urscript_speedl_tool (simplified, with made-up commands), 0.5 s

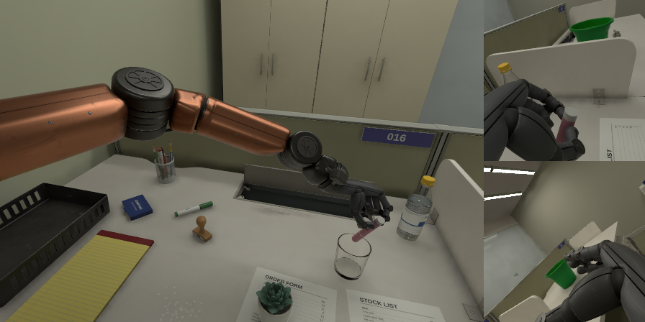R 134 266 -94, 34 -14 93, 93 -11 -36, 81, tips 13 -10 103, 18 89 104, 3 90 105, -11 90 102. L 269 354 395, 29 80 -53, -93 10 -35, 4, tips 15 -26 91, 16 -48 92, 6 -38 53, -8 -35 48. Camera 523, 0 47 88, 100 -1 0

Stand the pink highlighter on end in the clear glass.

right: speedl(in_tool([0.000, 0.000, 0.000, 0.00, 0.00, 0.00]), a=5)
right: rq_move(0)
right: set_thumb([0.000, 0.000, 0.000])
right: set_index([0.000, 0.000, 0.000])
right: set_middle([0.000, 0.000, 0.000])
right: set_ring([0.000, 0.000, 0.000])
left: speedl(in_tool([-0.034, 0.003, 0.030, 0.01, 0.05, 0.00]), a=5)
left: rq_move(255)
left: set_thumb([0.000, 0.000, 0.000])
left: set_index([0.000, 0.000, 0.000])
left: set_middle([0.000, 0.000, 0.000])
left: set_ring([0.000, 0.000, 0.000])
